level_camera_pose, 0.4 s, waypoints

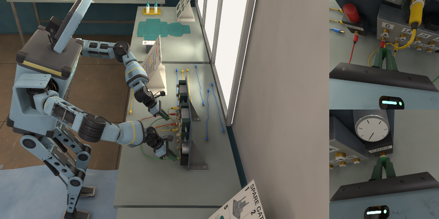R 66 1160 1115, 65 76 0, 0 0 -100, 12. L 27 1110 1387, 65 76 1, 1 1 -100, 12. Base. Camera 1218, 1 61 80, 100 -1 0
R516790529565576500500500400012 L507777597565576501501501400012 B500500500

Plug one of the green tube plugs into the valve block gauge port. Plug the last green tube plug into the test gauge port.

R516790529565576500500500400000 L510777598565576501501501400000
